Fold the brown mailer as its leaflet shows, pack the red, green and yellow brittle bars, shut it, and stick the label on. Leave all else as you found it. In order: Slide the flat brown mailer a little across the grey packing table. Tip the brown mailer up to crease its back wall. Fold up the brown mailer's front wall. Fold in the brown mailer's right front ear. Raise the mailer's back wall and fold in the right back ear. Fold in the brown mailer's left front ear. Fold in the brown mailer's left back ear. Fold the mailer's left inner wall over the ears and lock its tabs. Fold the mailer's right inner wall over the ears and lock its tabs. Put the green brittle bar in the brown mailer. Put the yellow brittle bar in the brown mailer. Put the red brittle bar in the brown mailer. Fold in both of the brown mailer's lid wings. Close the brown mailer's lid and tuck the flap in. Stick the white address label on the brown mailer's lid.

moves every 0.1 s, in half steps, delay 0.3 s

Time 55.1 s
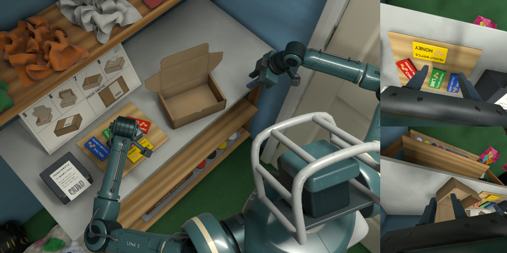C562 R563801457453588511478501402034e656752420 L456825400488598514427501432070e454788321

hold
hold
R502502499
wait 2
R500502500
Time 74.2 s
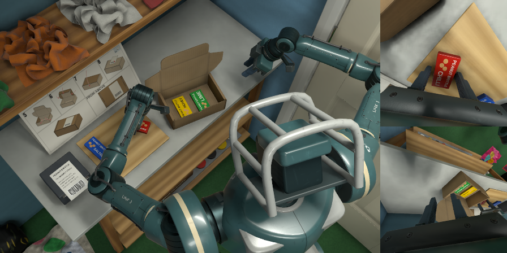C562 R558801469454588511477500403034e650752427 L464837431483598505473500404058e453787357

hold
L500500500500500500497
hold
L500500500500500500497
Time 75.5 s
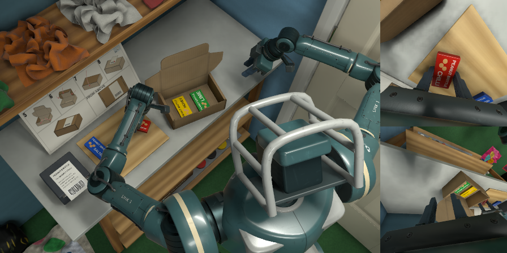C562 R558801469454588511477500403034e650752427 L465833431483598505473500404045e452786357

hold
hold
hold
L516458501500514500500e493480507
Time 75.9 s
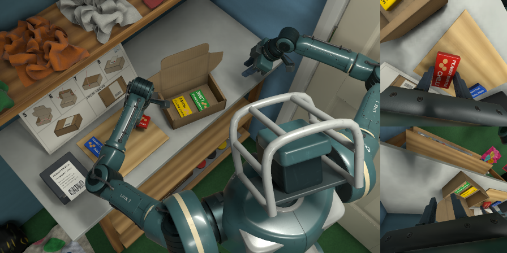C562 R558801469454588511477500403034e650752427 L465827431483598505473500404045e451784358

L537422503500528500500e494466516
L562428518500544500500e509468530
L585466533500554500500
L601492546498560501500
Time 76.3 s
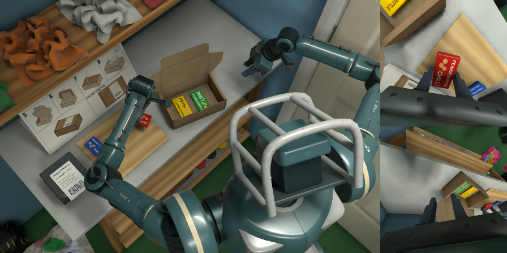C562 R558801469454588511477500403034e650752427 L468819432484598507464500407045e450780359

L611500554500564500500
L615508556500564500500
L606514553500560500500
L577534539500542500500
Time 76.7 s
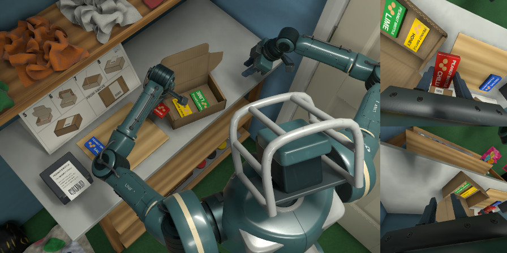C562 R558802469454588511477500403034e650752427 L488815440488598512429500430045e459777370

L543554526500522500500
L515568514e518520502
L504570509e510520497
L499554506
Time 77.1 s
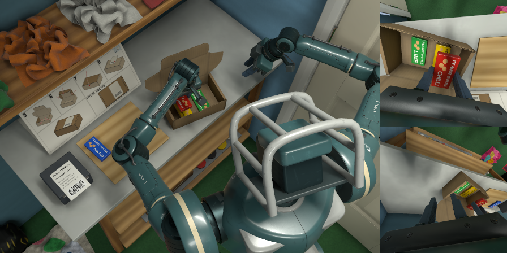C562 R559802469454588511477500403034e650752427 L504820449492599515411499455045e469777377

L500538503502500499510
L500520500
hold
hold
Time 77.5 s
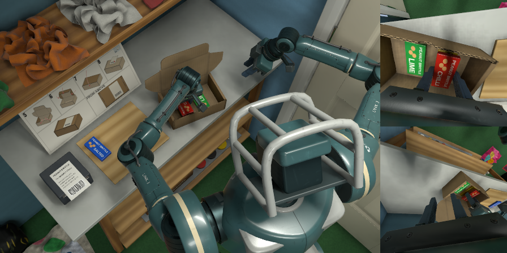C562 R558801469454588511477500403034e650752427 L505833451492598516410500456049e472782377

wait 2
L501458494
L500416490500500500479
L491406484504506499500
L478422479510516500500
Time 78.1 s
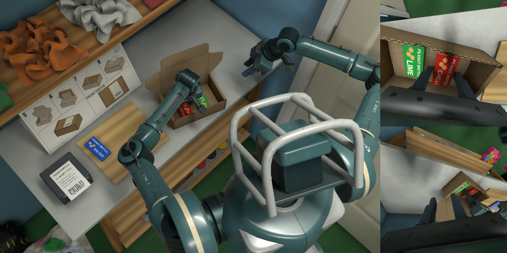C562 R558801469454588511477500403034e650752427 L505834450492598516410500456055e472782377

L455448471520532501500
L436470465532548500500
L425484460537558501500
R497500502501498502500 L426484457537560501500e403500377
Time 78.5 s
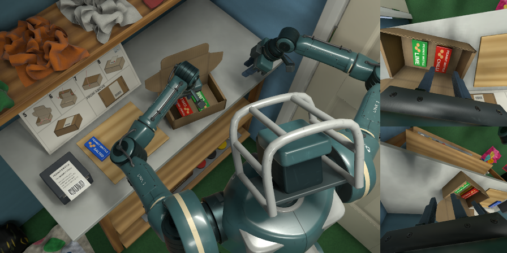C562 R558802469454588511477500403034e650752427 L502815447494597522407503464034e461777372

R489498515500486510500 L427482456537558501500
R476498529497472517500 L430482459537558501500
R471496535498464521500 L435484475536558499500
R469496536497462524500 L444482493534558496500
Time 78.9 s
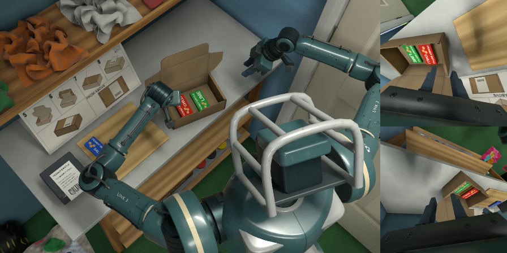C562 R558801469453588510479500402034e649753428 L487811438508588547400506506034e441778346

R472496537497462524500 L457482516529558492500
R472496537499462523500 L470482534521558488500
R473496538499462523500 L481482550517558486500
R475498537498466521500 L488480555516556484500
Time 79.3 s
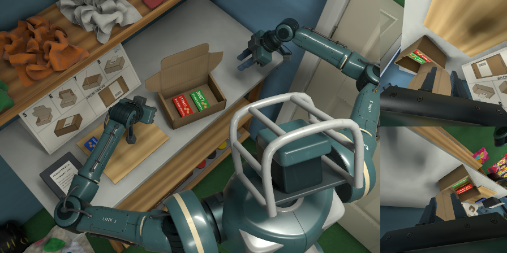C562 R553801476441580496501496400034e644757430 L475808433529576559409503542034e435776331

R478496531498470518500 L491482550515550487500
R481498525499474516500 L491486543514540488500
R485496523500478514500 L492490537510534490500
R490498517500486510500 L494492526508524494500
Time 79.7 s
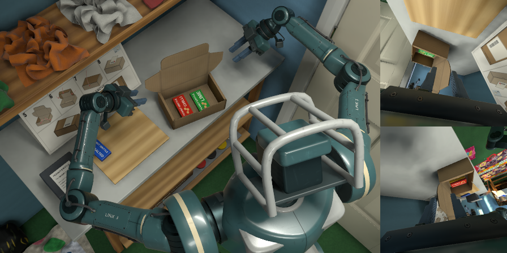C562 R547800483432569477529497404034e629762435 L470804443559563550434503575034e439779341

L498498511
hold
hold
hold
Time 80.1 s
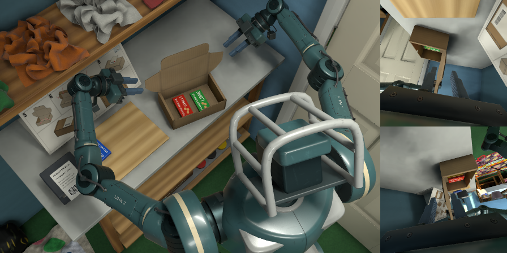C562 R543799487429561465544499410034e610761437 L469802450575554537455501589034e447776357

R500500500500500500500
hold
R500498500
hold
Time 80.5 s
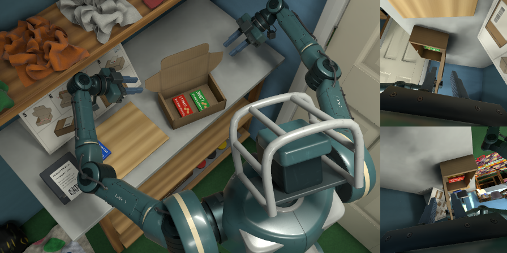C562 R544799488429561465544499410034e610761437 L469802450575555537455500590034e447776358

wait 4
Re496512498
hold
Re493518497
hold
Re493514497
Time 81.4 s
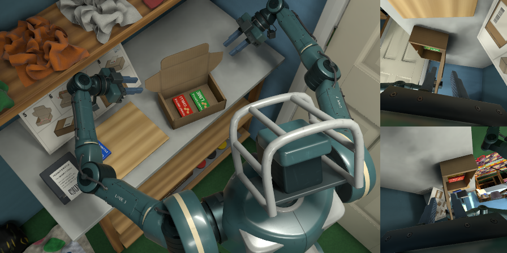C562 R544799488429561465544499410034e609763437 L469802450575555537455500590034e447776358

hold
hold
hold
R475518486500500500494 L525506512494500512494
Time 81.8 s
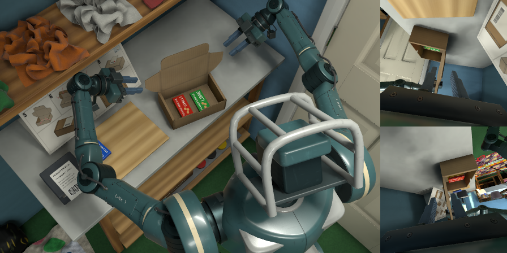C562 R544799488429561465544499410034e608765436 L469802450575555537455500590034e447777358

R454536474500502500500 L549514524488500521500
R453540472 L553520526490500517500
R467530481 L535524519
R478518489 L519520509
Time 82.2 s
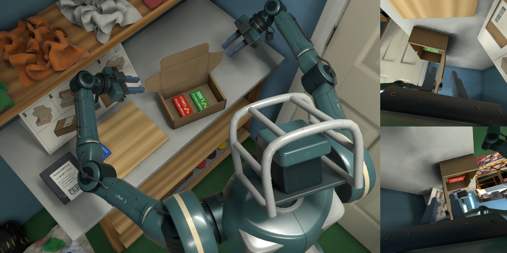C562 R539803485429562465544499410028e608769435 L474803453571561535456501590028e449775360

R488510494500500500472 L509512506500500500472
hold
hold
R501500502
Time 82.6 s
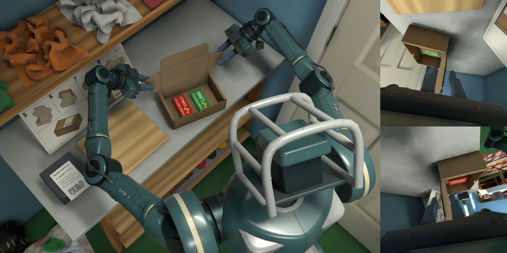C562 R534807482429562465543499410020e608773434 L479807455569564533455501589019e451776363

hold
hold
R500500500500504500500 L499500498500496500500
R500500497500518500500 L502500496500482500500e478506469
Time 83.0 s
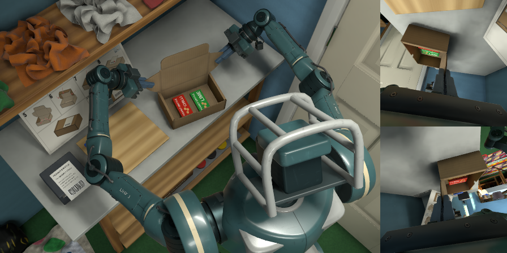C562 R534807482429562465543499410003e608773434 L479807456569564533456501590002e451776363

R503500493500532500500 L504500492500468500500
R505502487500542500500 L507500490500458500500
R504502485500548500500 L509500489500452500500
R501502484500548500500 L509502489500450500500
R500502486500548500500 L510502490498450501500
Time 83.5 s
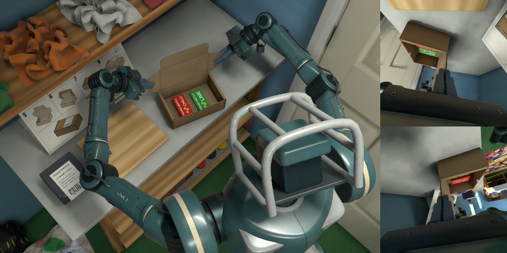C562 R534807481425562477528499404003e621779431 L480807455562564544442501581002e446779354

R500502486499548498500 L511502492497452500500
R498502484497548500500 L513502494497452500500
R497502485497548500500 L514502495497450500500
R494502485497548500500 L515502497499450498500
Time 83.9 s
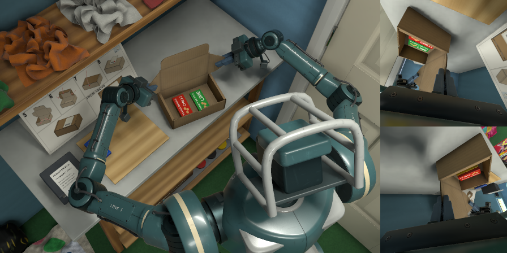C562 R534807478422562506492500400003e636782426 L482807453542564564417500555002e441780344

R491502484499548498500 L514502500499450498500
R490502485499548498500 L514502500497450500500
R486502488497548500500 L514502502499452498500
R486504490497548500500 L515502504499452498500
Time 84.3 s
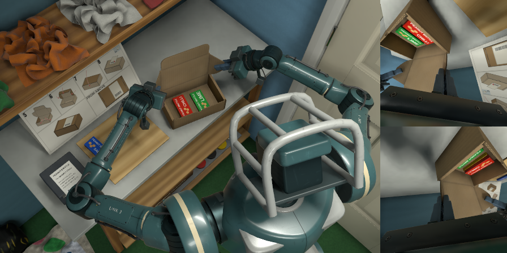C562 R534807476427562530462500408003e640782424 L484807452520564574404500526002e441781343

R486504490500548500500 L515504504502450499500
R486506488504548502500 L517504503506450501500e551524547
R488506486507546507500 L517506500510452503500
R488508486511546509500e441538486 L519508499514452502500
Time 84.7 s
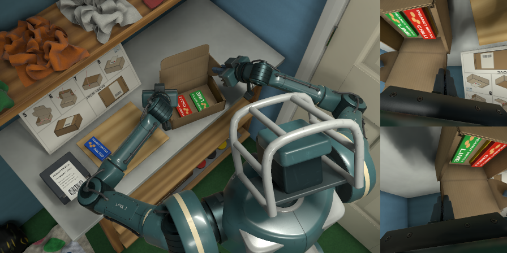C562 R532807473446562557427500431003e632790423 L487807451488564576401500485002e451789352

R492510486518534512500e462536481 L518510495521464505500
R498514484525516514500e499532474 L515514490527484510500
R503516483532502517500e522530469 L511516485530498515500
R503518483532498517500e529528468 L510518486532502517500
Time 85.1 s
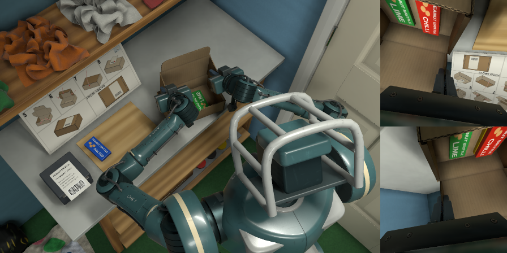C562 R531808471467553578408500461003e621798420 L490807451459556572413501451002e461794360

R504518485533498516500e526528467 L510520486532502517500
R502520486533496516500 L508520487533504519500
R504520488531494512500 L507520490530506518500
R502518489527494510500 L507518493524506517500
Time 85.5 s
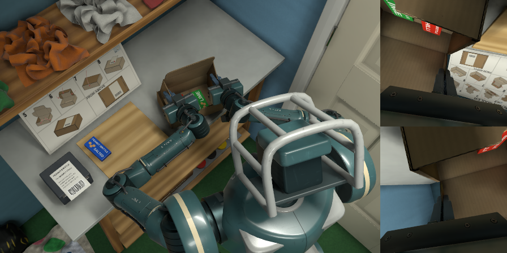C562 R532810468465530589407497464003e626804413 L492810448452534581415504448002e461800354

R500514493517494507500 L507514495516504513500
R497510495507496503512
R496504498
hold
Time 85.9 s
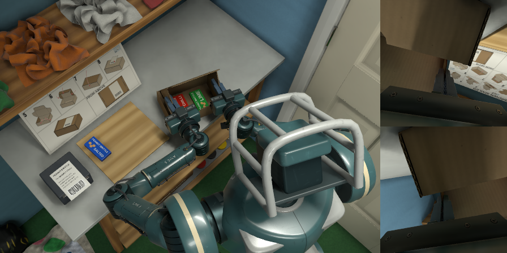C562 R533813466461509592408497461003e629808409 L493813446452512587413504451002e461803350

hold
R500502503500500500507
R511500480
R525498445e527502483
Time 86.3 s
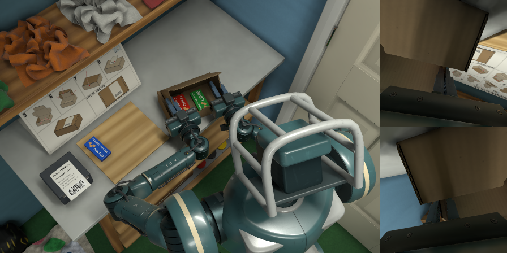C562 R533814465459505591409497460015e630808408 L493814445452509588412504452002e462803349

R535494436496494491500
R538490456494484477500
R540486491491474463500
R540482518487464450500
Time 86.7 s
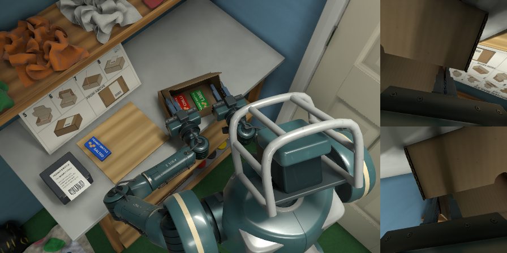C562 R535814460459505591409497460022e633809406 L493814446453509588412504452002e462803349

R534476530486460446500
R525474532486460446500
R518472532485460447500
R507468534485462447500
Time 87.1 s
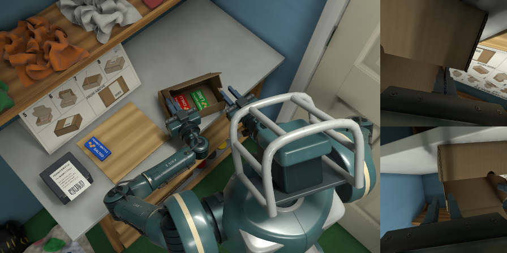C562 R544810457446526580422518440022e651790413 L493814446453509588412503452002e462803349

R500468534486464449500
R493464535485462447500
R489460532484460446533
R480456524484458443500
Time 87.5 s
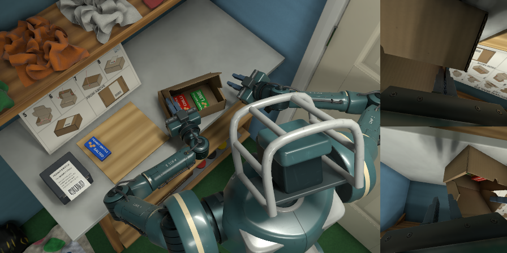C562 R547804464442555559452536420022e653770423 L493814445453509588412503452002e462803349

R470456514483456441500
R454454498483456441500
R442452484484456443500
R434456476485456444500
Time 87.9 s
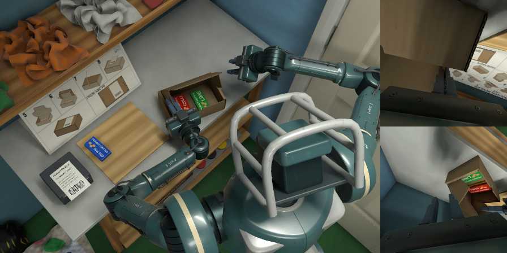C562 R545797470453579539488538408031e643759430 L493814445453509588412503452002e462803349

R429462472487460448500e345438502
R425476470491476467500
R422486472498492487500
R423500474
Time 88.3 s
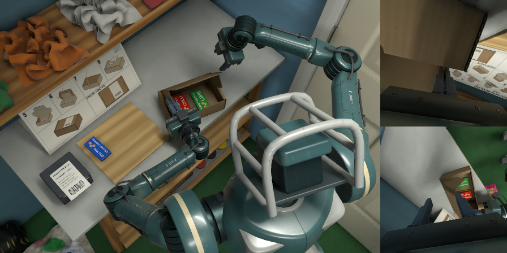C562 R532786467485598515536520409055e607743437 L493814445453509588412503452002e462803349

R424502475
R451504483
hold
hold
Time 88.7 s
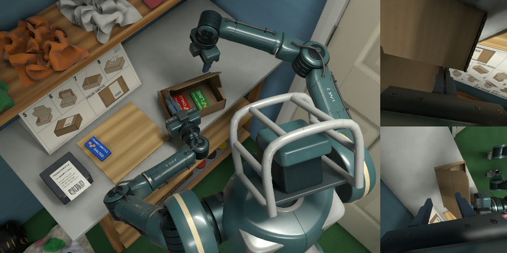C562 R515784460494599512544514411055e588741434 L493814445452509588412503452002e462803349

hold
R498500501
hold
R503508493
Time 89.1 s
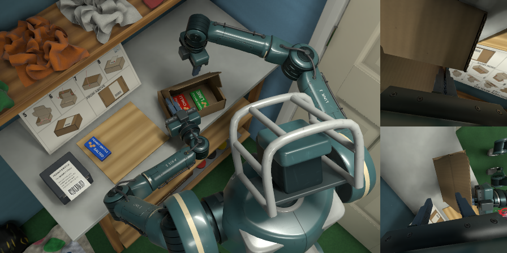C562 R511784459494599513544514411055e586741433 L493814445452509588412503452002e462803349

R509522481500502500500
R510530476
R509526479500502500500
R508520484
R507524485
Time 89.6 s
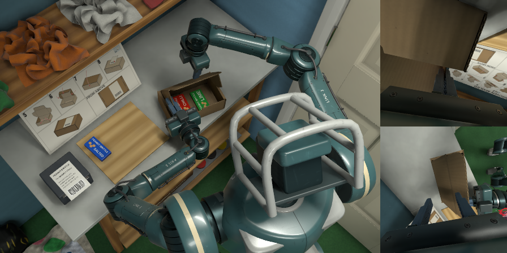C562 R512787456494599513543514411055e589743434 L493814445452509588412503452002e462803349

R505528487
R505530489
R505532489e507508503
R507534485 Le496494505
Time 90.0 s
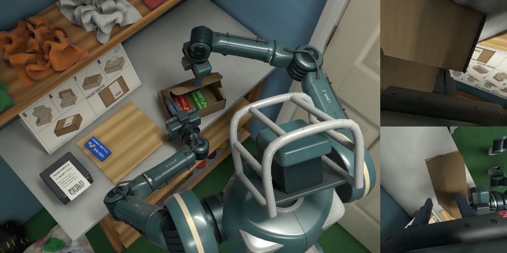C562 R514791453494599513542514411055e591745435 L493814445452508588412503452002e462803349

R507534485
R503532493
R500530503
R497528507
